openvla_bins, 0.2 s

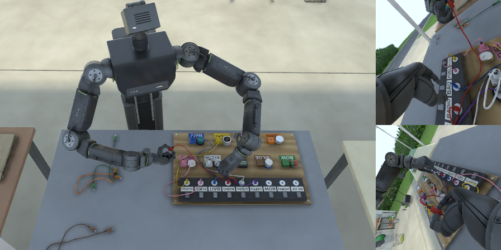R -73 105 1462, 51 -63 58, 67 72 18, 3, tips 15 26 90, 16 48 92, 6 37 56, -8 35 50, -18 34 45. L 165 207 1475, -6 63 78, 84 -38 38, 15, tips 13 -20 104, 13 -59 105, 5 -36 63, -8 -34 55, -18 -33 50. Base. Camera 1436, 3 -61 -79

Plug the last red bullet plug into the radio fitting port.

128 128 128 128 128 128 0 128 128 128 128 128 128 128 128 128 128 128 128 128 128 128 96 101 110 140 95 122 47 128 128 128 128 128 128 128 128 128 128 128 128 128 128 128 128 128 128
